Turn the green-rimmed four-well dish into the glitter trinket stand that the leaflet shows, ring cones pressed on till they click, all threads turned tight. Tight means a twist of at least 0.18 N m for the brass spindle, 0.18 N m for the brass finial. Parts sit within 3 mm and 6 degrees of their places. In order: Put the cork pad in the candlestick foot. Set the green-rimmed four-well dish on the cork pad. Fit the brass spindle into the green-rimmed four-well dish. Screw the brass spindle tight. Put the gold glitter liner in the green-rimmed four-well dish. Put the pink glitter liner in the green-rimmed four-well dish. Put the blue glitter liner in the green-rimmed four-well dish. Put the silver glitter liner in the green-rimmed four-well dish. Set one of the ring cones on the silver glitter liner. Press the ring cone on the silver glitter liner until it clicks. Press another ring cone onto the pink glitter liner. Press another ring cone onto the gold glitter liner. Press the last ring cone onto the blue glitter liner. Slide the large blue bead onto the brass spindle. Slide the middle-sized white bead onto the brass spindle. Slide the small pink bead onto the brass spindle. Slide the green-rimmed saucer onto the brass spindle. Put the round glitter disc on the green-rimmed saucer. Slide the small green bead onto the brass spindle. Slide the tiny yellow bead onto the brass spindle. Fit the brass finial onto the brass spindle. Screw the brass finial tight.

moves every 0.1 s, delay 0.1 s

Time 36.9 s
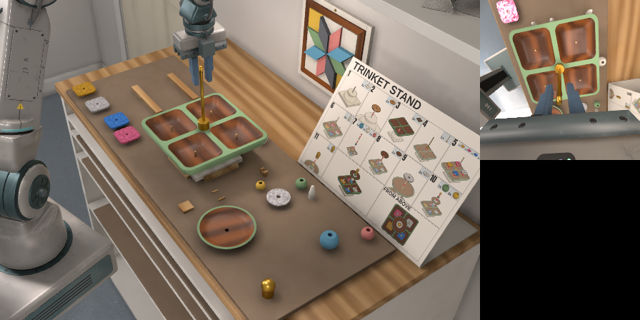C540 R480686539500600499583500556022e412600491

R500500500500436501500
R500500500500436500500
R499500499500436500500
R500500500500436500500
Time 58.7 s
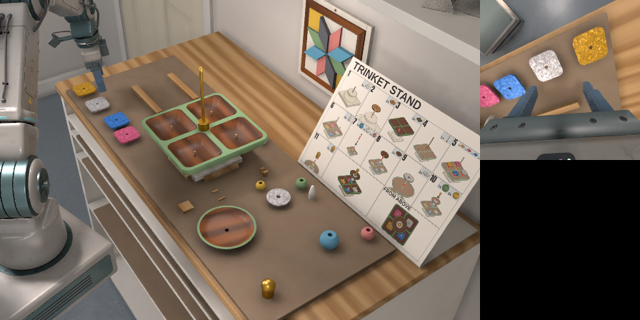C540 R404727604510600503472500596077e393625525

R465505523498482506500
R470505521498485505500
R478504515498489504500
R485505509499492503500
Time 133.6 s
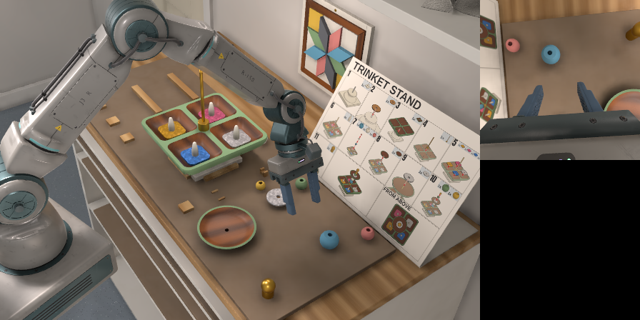C540 R539727474520592466415499447057e458620480

R520506484499504498500
R509503493499502499500
hold
R500500500
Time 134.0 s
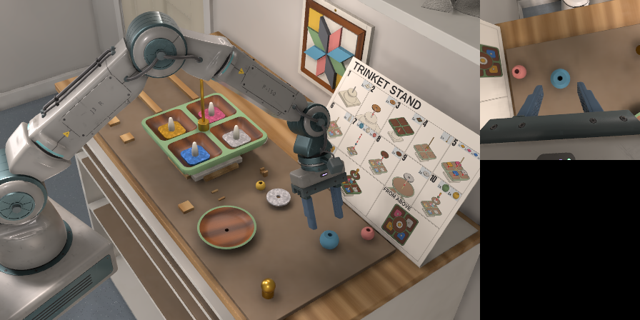C540 R548730466519591462411499454057e465627479

hold
hold
R501509496
R503517493
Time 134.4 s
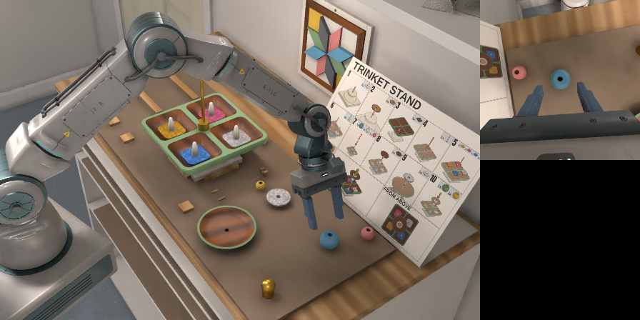C540 R548730467519591462411499454057e465627479

R504523490
R504521491
R503516493
R502511496
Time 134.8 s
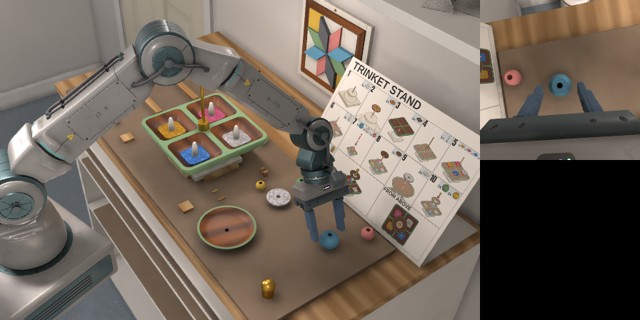C540 R549737463519591462411499454057e468631478

R502505498
hold
hold
R499500500500501500460
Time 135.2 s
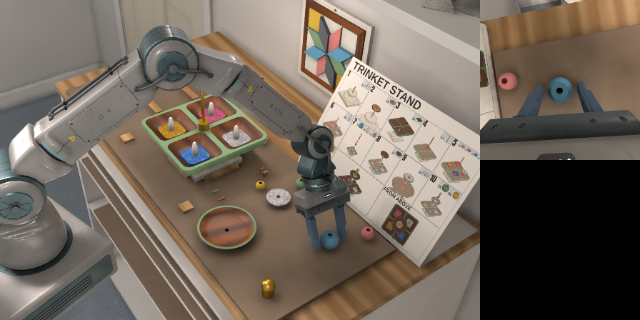C540 R550740462519591462411499454057e470633478

R499500500500501500460
R500500500500500500460
R500500500500500500490
R500498500500500500490
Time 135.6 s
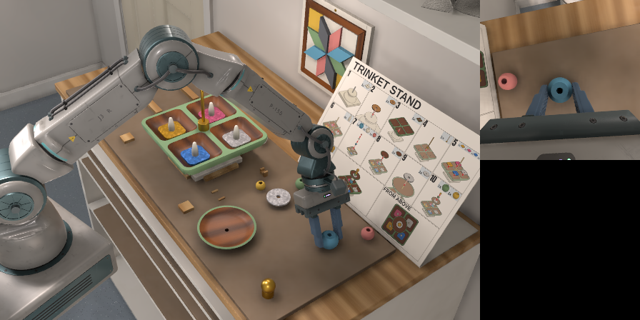C540 R550740462519591462411499454039e470633478

R499490501500500500490
R496479504
R488469513
R478463523500501500500
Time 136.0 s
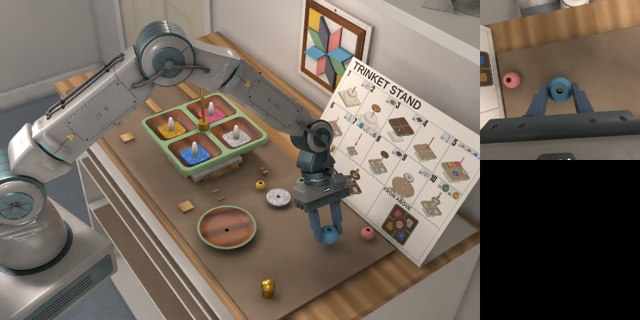C540 R549735463519591462411500455039e468631478

R469462531
R465462533
R463464534500501500500
R463464534
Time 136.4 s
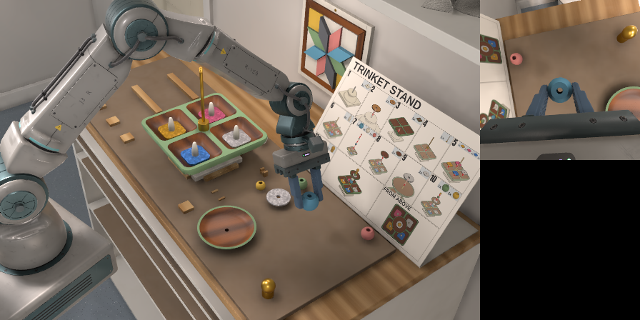C540 R537720475519590462411500455039e457619481

R462465535
R463464534500501501500
R463464534
R463464534
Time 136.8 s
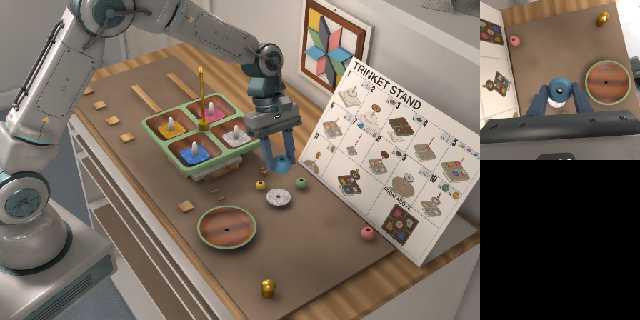C540 R523706489519591462410500457039e443609483

R463464534499501500500
R464463534
R464463535500502500500
R465464536
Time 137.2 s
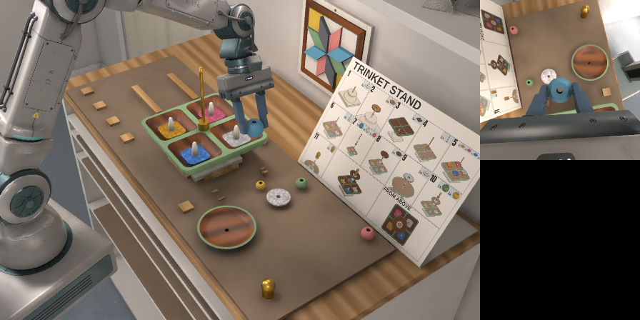C540 R508691503518590461410500457039e431603483

R465465537
R465466538500501501500
R465469540
R466472541
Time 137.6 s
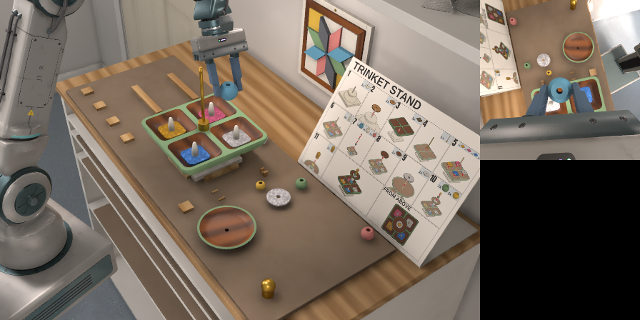C540 R494677518517591461409500459039e423600483

R468479542500501500500
R471486540
R479498531
R488506520
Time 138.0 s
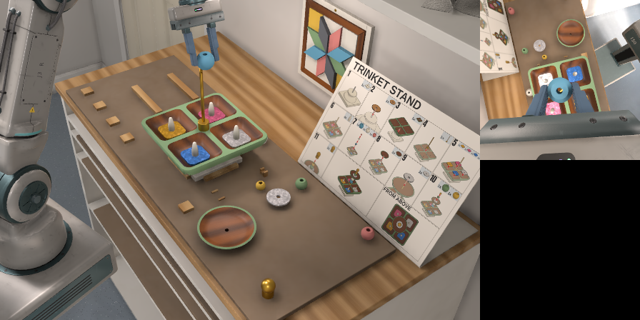C540 R481670536517590461408500460039e419601490

R495507508
hold
hold
R500500500
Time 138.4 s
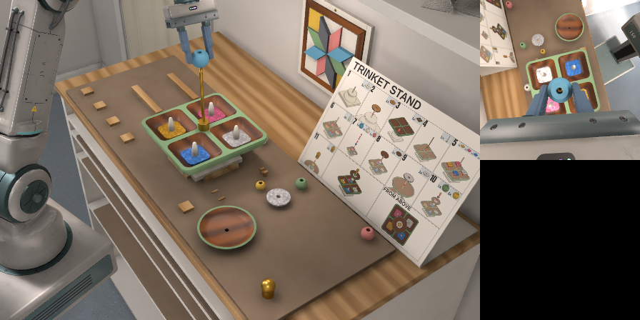C540 R480671538517591461408500460039e419602491

hold
R500501500
R501502500
R501504500500500501500
R501507500
R500511500
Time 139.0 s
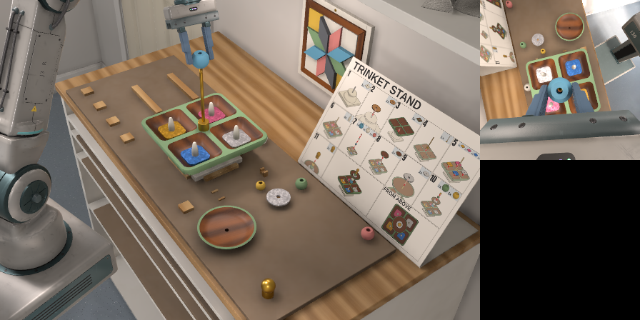C540 R480672538517591461408500460039e420602491

R500516500e498503506
R500524500e499504507
R500533500
R500540499
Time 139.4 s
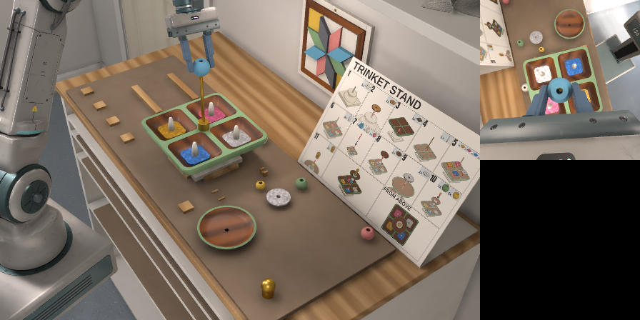C540 R480680539516591461408499460039e420604494

R500544499
R500545500
R500544500
R500540500
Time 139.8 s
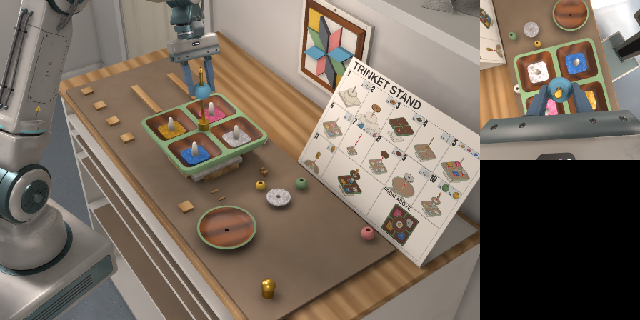C540 R480695538516591461408499460039e422606497

R500533500
R500524500
R500516500
R500509500
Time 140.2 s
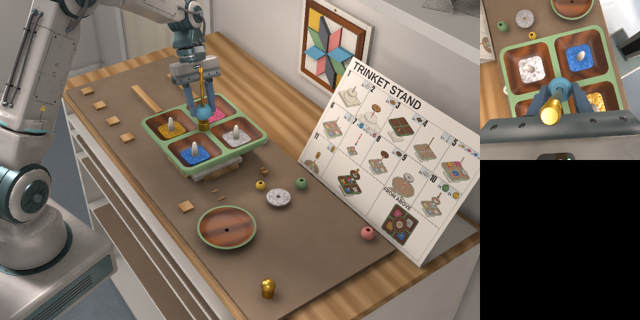C540 R480709538516591461408499460039e425610502

hold
hold
R500501500500500500514
hold
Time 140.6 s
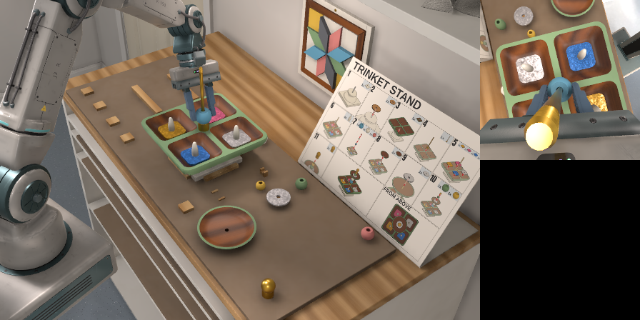C540 R480711538516591461408499460039e425611502

hold
hold
R500498500
R498491504
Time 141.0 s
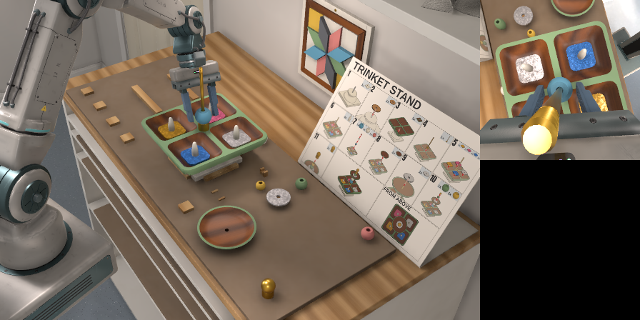C540 R480712538517591461408500460053e425611503

R497483507500501500500
R496479510500506500500
R497479510500513500500
R501478513500522500500
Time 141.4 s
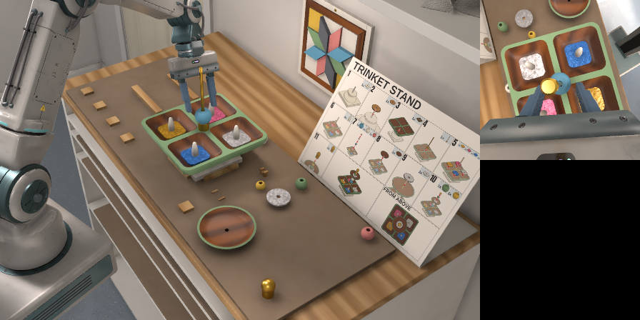C540 R479705541515591460406500465053e424610502

R506477516500528500500
R515480516500532500500
R524486514500533500500
R530494509500533500500
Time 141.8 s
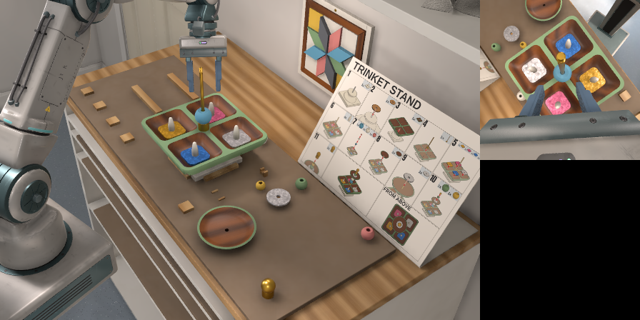C540 R483697547499591458400500503053e428616507

R533501505501533500500
R533508502501533500500
R533511500501533500500
R532515499500532500500
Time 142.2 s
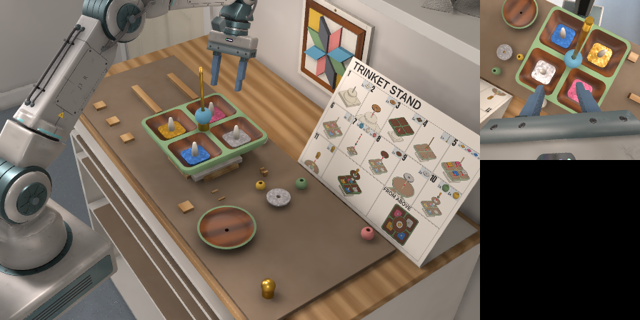C540 R496697549481591463412500547053e441628511

R531516499500533500500
R530518499500533500500
R529519499501533500500
R528521500501533499500
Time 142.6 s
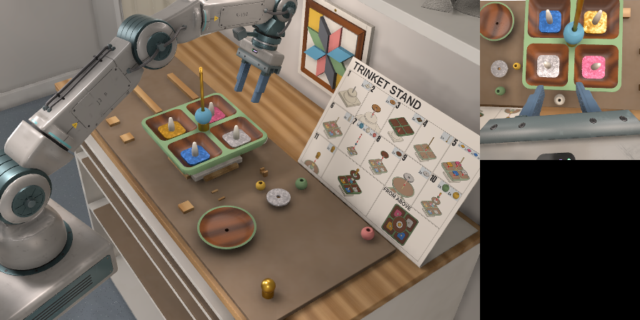C540 R508704549467591475441500581053e455643511

R528523501500533499500
R526525503500533499500
R524527504500532500500
R518525506501528500500
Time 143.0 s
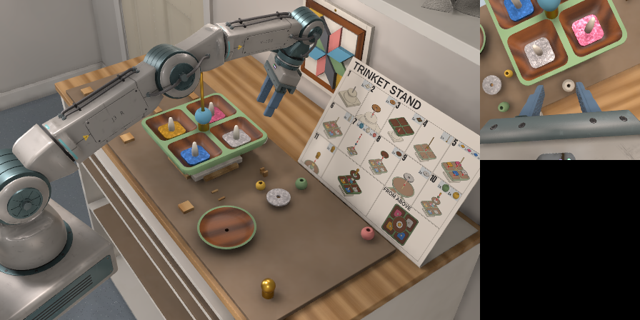C540 R519713549461592492483501599053e467658507

R512524507500523500500
R505523508500515499500
R500525508500507499500
R496524506
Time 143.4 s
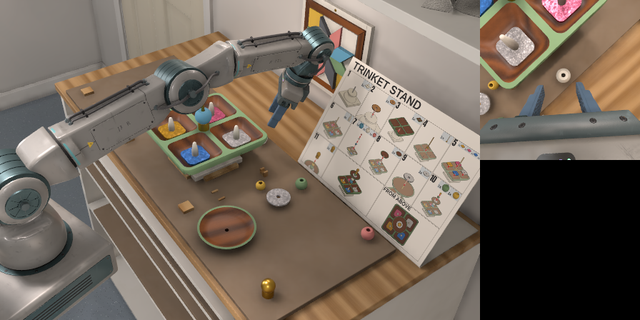C540 R523723552460592503511501599053e471665504

R495520504
R496511502500500500500
hold
hold
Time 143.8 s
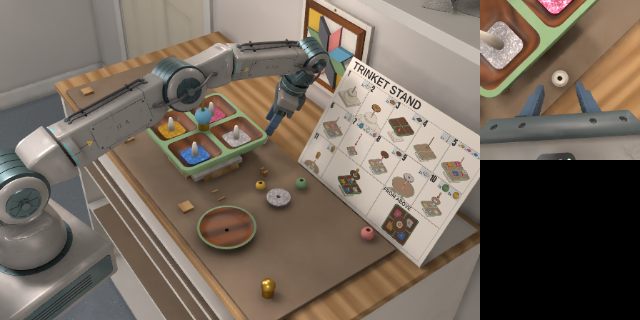C540 R521730553460592504511501599053e470665506

hold
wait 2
R495509500
R491518501
R488523502
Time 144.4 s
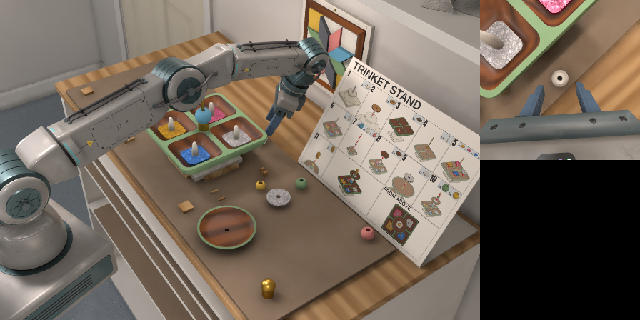C540 R521731553460592504511501599053e470665506

R490521502
R492517501
R495512500
hold
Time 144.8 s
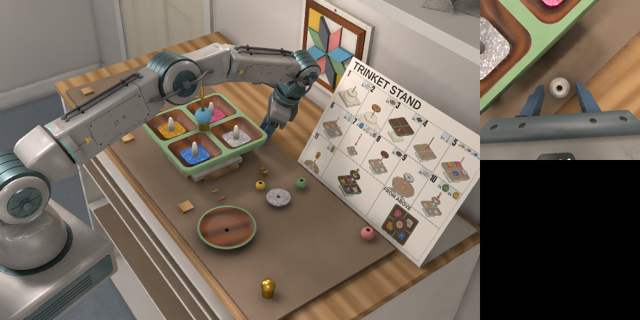C540 R517739554460592504511501599053e467662508

hold
R500500500
R500500500501500500460
R500500500501500500460
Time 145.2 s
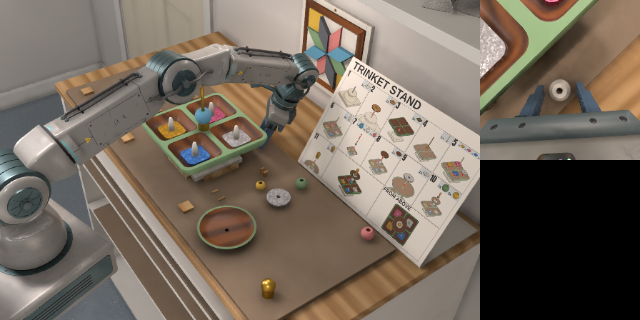C540 R516741554460592504511501599053e467662508

R500499500500500500460
R500500500500500500490
R500495500500501500490
R500486500500501500490
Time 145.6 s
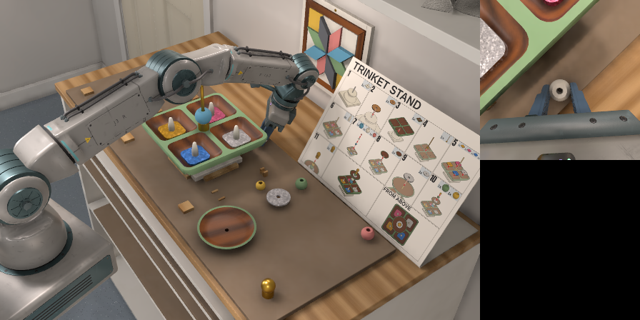C540 R516741554460592504511500599033e467662508

R504473500500503500500
R509462500500506500500
R514455496500509500500
R515452490500510500500
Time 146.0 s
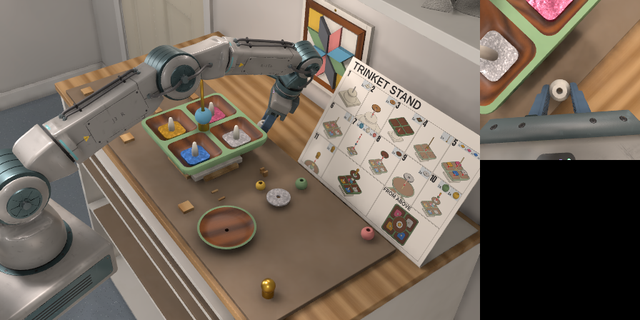C540 R518729554461592507517500598033e467658506

R508454482500510500500
R497457475500510500500
R483460470500511500500e473437486
R472463469500511500500
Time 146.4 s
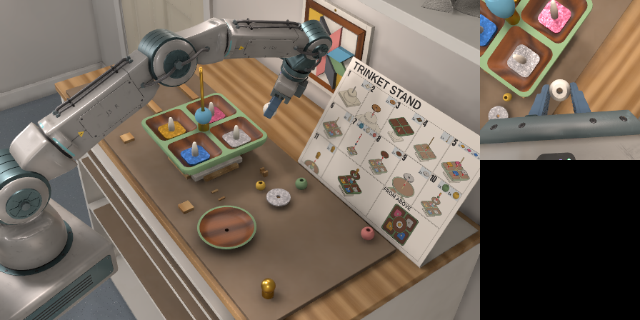C540 R520712546462592512531500595033e466646501

R466465470499511500500
R464467471499510501500
R462468473499510501500
R460469475500511501500
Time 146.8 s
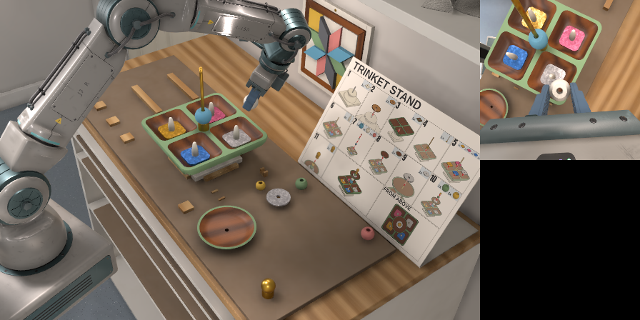C540 R507698535465592518545500589033e451622494

R458468478500511500500
R458467480500511500500
R459465486499511500500
R459464492499511501500
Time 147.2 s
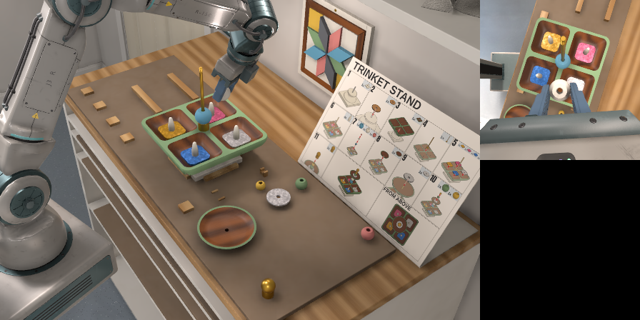C540 R490685526468592524559499581033e433604483

R464465501499509501500
R474470512500508500500
R487478523500506500500
R499487531
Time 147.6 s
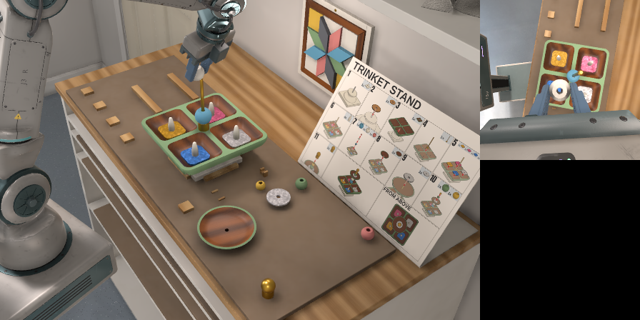C540 R477672528471592527569500573033e419596474

R507496530
R509504523
R506507513
hold
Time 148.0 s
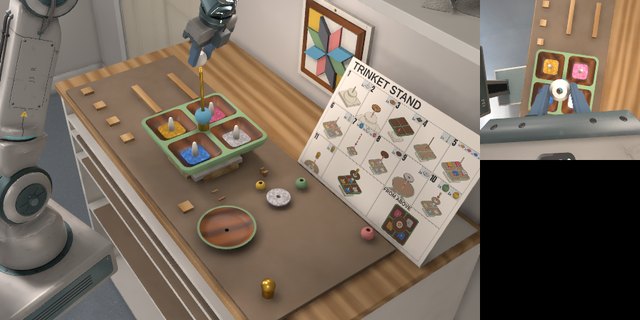C540 R480671539471592527570501572033e421598479

hold
hold
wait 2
R501502500
R500504499501500500500
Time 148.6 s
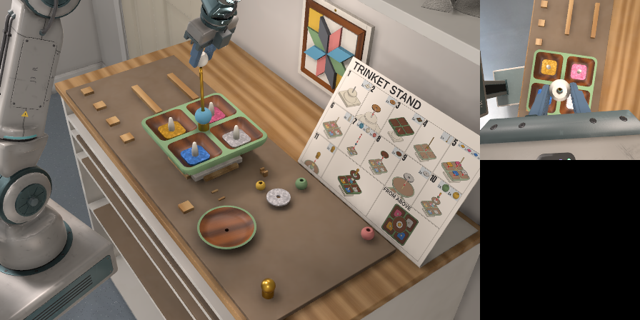C540 R480672539471592527570500572033e422599480

R500507499
R500509499
R500514500
R500520501
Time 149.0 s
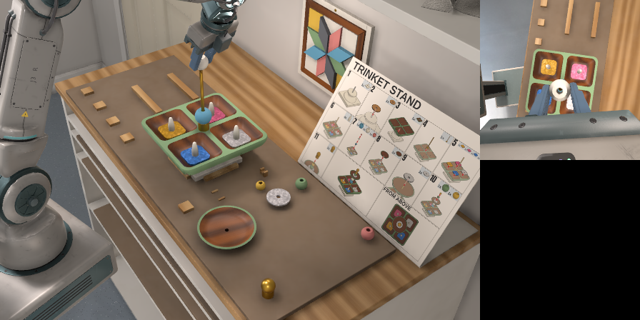C540 R480674539471592528570500572033e422599480

R500529500
R500537500
R500543500
R500544500
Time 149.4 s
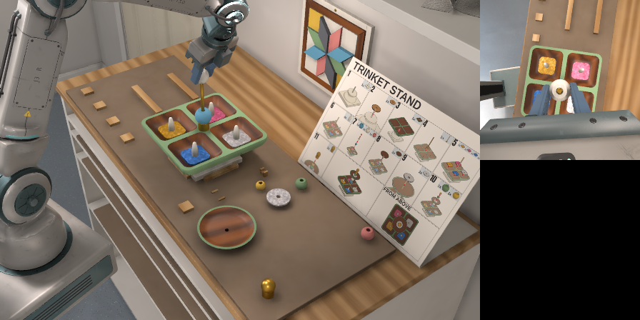C540 R480685539471592528570500572033e425600482

R500538500
R500530499
R500520500
R500513499
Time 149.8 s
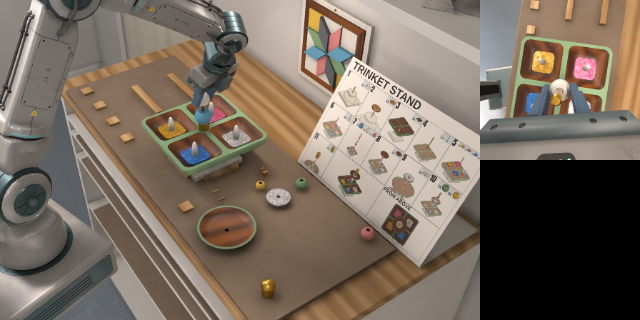C540 R480700539471592528570500572033e429604486

R500507500
hold
hold
R500500500500500500514
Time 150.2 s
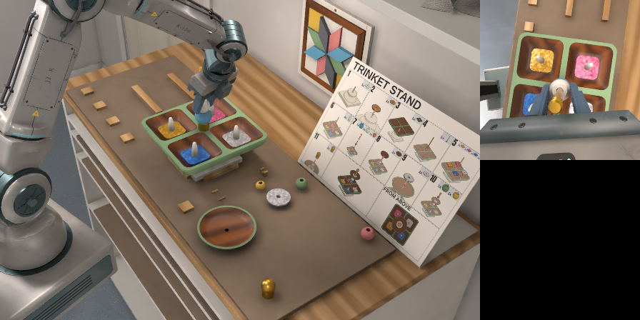C540 R480704539471592528570500572033e430605487

hold
hold
hold
R502495499
R505487496
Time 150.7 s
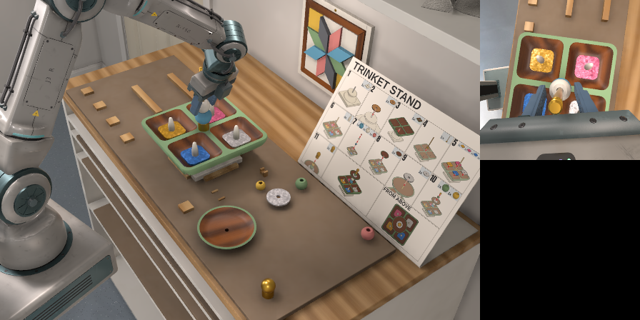C540 R480704539471592528570500572047e430605487

R512481490500502500500
R520481482500506500500
R531489474500511500500
R540497467500514500500
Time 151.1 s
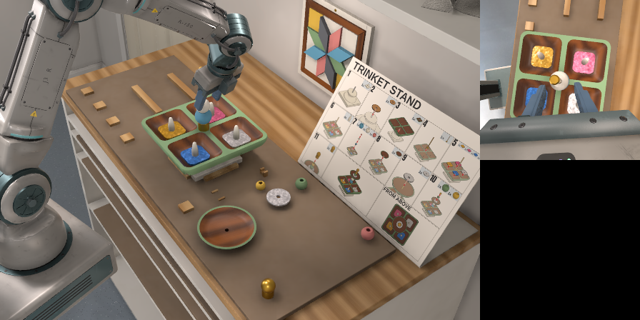C540 R484698535473592529572500569047e430603485

R546506463500515501500
R547511462500516501500
R547515462500516500500
R546518462500516500500
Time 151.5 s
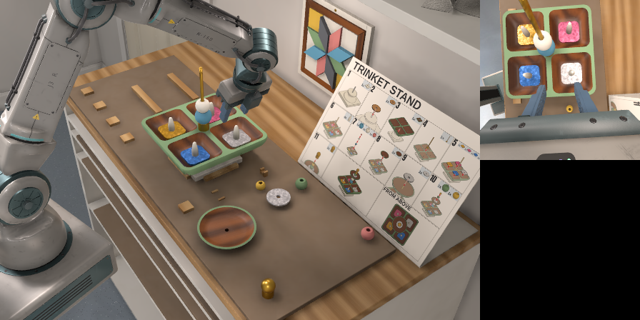C540 R501699521478591534585500553047e437606482

R546520462500516500500
R547521463500516500500e530519498
R546521464500516499500
R546522464500516499500
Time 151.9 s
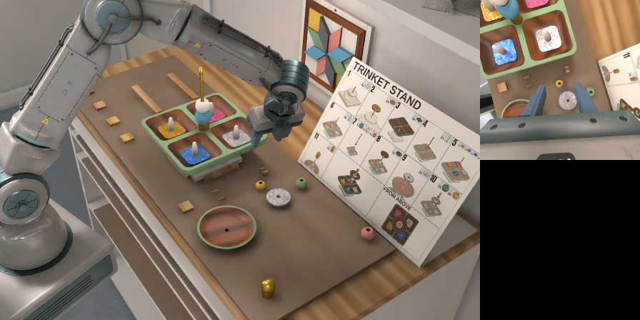C540 R521707504487591539595501531047e452615480

R546523463501516500500
R546522463501516500500
R545522464500516500500
R545521464500516499500
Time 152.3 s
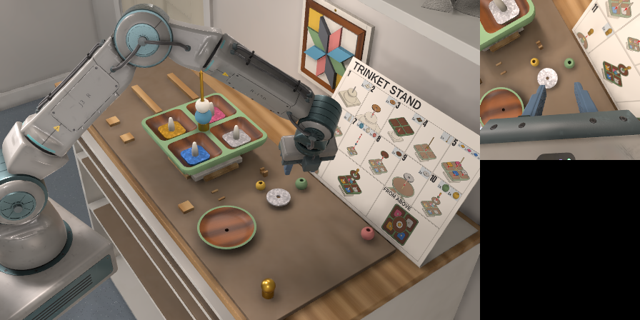C540 R537715491494591541599501512047e462623476

R546520463500516499500
R547519462501516499500
R546517463500516500500
R543515466500515500500
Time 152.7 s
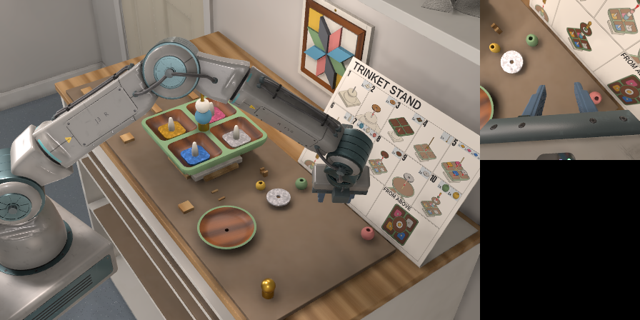C540 R555723476504591541600500490047e474635469

R536512472500512499500
R526510481501509499500
R516506490501506499500
hold
